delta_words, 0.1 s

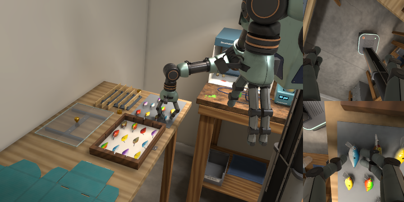R 128 739 1265, 1 100 -1, -97 1 24, 26, tips 0 -22 145, 12 21 147, -12 21 147. L 214 303 529, 0 100 0, -9 0 100, 126, tips 0 75 145, 12 -74 147, -12 -74 147. Base. Camera 763, 3 46 89, 100 -7 0

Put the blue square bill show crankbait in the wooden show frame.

R down 5 tipaway 0 open 1t500500500i500500500m500500500 L right 0 tipaway 0 B500500500
